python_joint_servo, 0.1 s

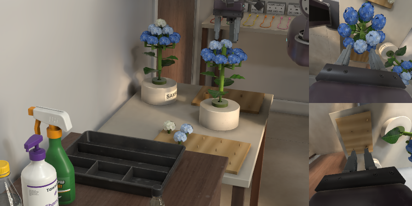R joints 4 12 35 113 0 21 -4, 357 -211 979, -1 0 -100, 0 100 0, 25. L joints -37 17 27 99 1 36 -53, 357 -40 1028, 0 -1 -100, 100 1 0, 54. Torso joints 784. Base. Camera 88 1640 1446, 28 -89 -37, -95 -30 2
right.servo_j([0.071, 0.204, 0.619, 1.966, -0.003, 0.361, -0.070])
right.gripper.move(0.025)
left.servo_j([-0.653, 0.298, 0.473, 1.731, 0.009, 0.632, -0.920])
left.gripper.move(0.054)
torso.move(0.784)
base.move(0.000, 0.000, 0.000)

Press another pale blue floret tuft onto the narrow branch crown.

right.servo_j([0.070, 0.205, 0.619, 1.965, -0.003, 0.361, -0.069])
left.servo_j([-0.637, 0.267, 0.454, 1.740, 0.009, 0.678, -0.935])
